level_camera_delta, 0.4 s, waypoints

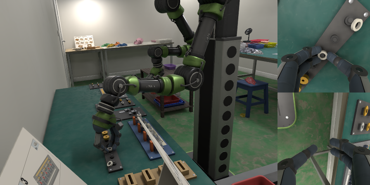R 52 405 1296, -42 88 -22, -78 -48 -40, 26, tips 0 -22 145, 12 21 147, -12 21 147. L -137 432 668, 4 100 4, -68 6 -73, 9, tips 0 14 144, 12 -13 146, -12 -12 146. Base. Camera 450, -2 31 95, 100 6 0

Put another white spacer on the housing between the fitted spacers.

R500500500500500500499i500500500m500500500 L507440507500495500491t500493498i500505498m500507498 B500500500
